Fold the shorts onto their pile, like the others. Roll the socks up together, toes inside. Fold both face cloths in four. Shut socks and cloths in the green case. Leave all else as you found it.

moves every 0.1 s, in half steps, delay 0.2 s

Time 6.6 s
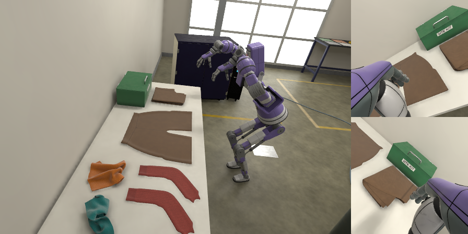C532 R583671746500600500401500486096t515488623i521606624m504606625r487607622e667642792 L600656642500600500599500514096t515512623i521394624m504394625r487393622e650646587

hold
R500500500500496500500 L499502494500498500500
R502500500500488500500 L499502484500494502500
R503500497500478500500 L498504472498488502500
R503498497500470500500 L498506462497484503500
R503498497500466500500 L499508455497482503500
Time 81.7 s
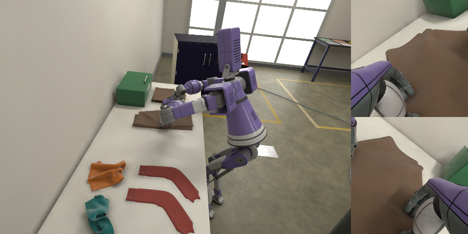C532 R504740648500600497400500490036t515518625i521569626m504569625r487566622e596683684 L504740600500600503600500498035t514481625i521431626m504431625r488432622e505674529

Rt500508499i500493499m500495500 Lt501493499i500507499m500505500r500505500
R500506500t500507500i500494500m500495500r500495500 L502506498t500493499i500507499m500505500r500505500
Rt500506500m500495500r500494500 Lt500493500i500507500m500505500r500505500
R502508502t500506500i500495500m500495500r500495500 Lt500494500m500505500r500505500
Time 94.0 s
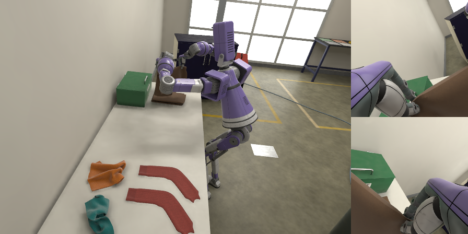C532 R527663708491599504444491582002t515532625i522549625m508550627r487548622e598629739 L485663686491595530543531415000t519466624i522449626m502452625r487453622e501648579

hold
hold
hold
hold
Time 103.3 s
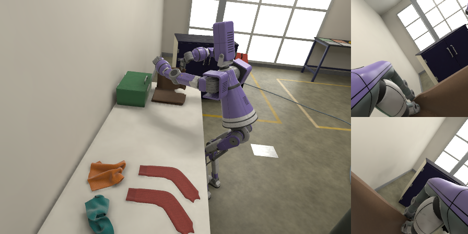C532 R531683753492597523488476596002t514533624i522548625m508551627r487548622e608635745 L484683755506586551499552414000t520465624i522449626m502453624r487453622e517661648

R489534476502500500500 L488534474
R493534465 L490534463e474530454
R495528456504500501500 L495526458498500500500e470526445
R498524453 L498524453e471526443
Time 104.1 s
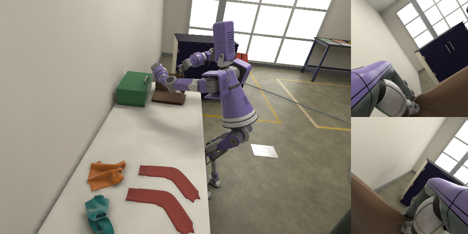C532 R528694740491596526488473596002t514533624i522548625m508551627r487548622e599641742 L481694742506586551499551414000t520465624i522449626m502453624r487453622e509671632

R499532457504500501500e461490471 L497532456
R497530458504500501500e463488471 L497530458
R497532458504500499500e460492468 L498530460
R497534458504500499500e460504468 L498534460500500500500
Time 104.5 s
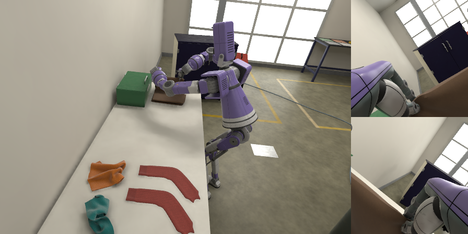C532 R528700731491595529488470595002t514533624i522548625m508551627r487548622e591638737 L481700733506587550498550413000t520465624i522449626m502453624r487453622e507675622

R497532458504500501500 L498534460
R498532460504500501500 L498532460
R500532459506502501500 L498534462
R498532460 L498532462
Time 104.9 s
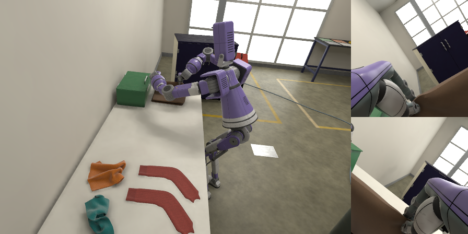C532 R527707722491594532488467594002t514533624i522548625m508551627r487548622e583639730 L480707725506586550498550413000t520465624i522449626m502453624r487453622e506680614

R498532460504500501500 L498530462
R498534460506498501500 L498532460
R497534458 L498534460
R497532458504500499500e472526463 L495532458
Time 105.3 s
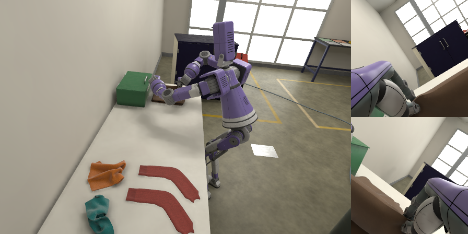C532 R527713714490593536489463592002t514533624i522548625m508551627r487548622e577645725 L480713717506587550498550413000t520465624i522449626m502453624r487453622e507684606

R497532458504500501500 L497532458
R497530458506500501500 L497530458
R499530457506500501500 L497530458
R499530457504500501500e476526456 L497528458
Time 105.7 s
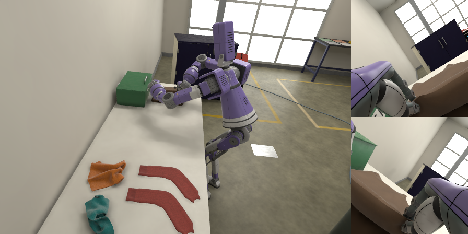C532 R526720706490592539489460591002t514533624i522548625m508551627r487548622e571651717 L480720708506586550498550413000t520465624i522449626m502453624r487453622e508688599

R499530457504500501500e475518450 L497530458
R498526460e480514455 L498526462
R496520464502500500500e483514461 L499522465
R499516474502500500500e487510468 L499518474
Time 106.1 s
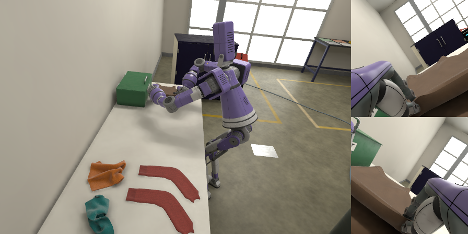C532 R526727697490590543489456589002t514533624i522548625m508551627r487548622e566657708 L479727699506587550498550413000t520465624i522449626m502453624r487453622e510691592

R500512480 L500514482
L498506490
R499504496500500500500
R500502498
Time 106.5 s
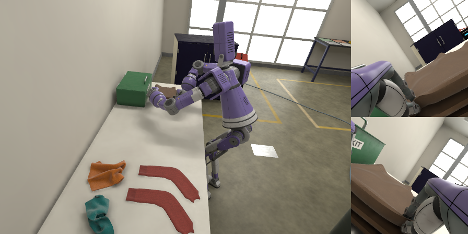C532 R526730691490589544489455589002t514533624i522549625m508551627r487548622e564659702 L479730694506586550498550414000t520465624i522449626m502453624r487453622e512692588

hold
hold
hold
hold
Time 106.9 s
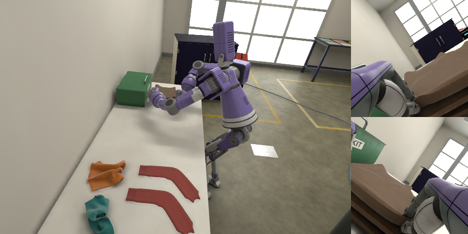C532 R526730691490589544490455588002t514533624i522549625m508551627r487548622e564659701 L479730693506586550498550414000t520465624i522449626m502452625r487453622e512693587

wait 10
R500500498i496478489 L500502498
R500498498t504530487i498487493m497491494r500505501 L500500498t499472488i497516492m502503497r500495500
R499496496498500500500t502509497i499505500m497506498r500511500 L499498496496500501500t497493497i499497499m501490500r499484501
R499496496496500501500t502492500i501520500m498517499r499520501 L499498496t495510500i499483500m500479502r500480501
R499494496496500499500t502486500i503519500m499515499r500521500 L499496496496500499500t495514500i496480499m501480500r500481500
R500494498t501484501i503519499m499516499r501512499 L501494496t497516501i497481499m502483500r501489499
R500494498498500500500t500493500i501508500m499507500r501505499 L499492496498500500500t499507500i499492499m501494499
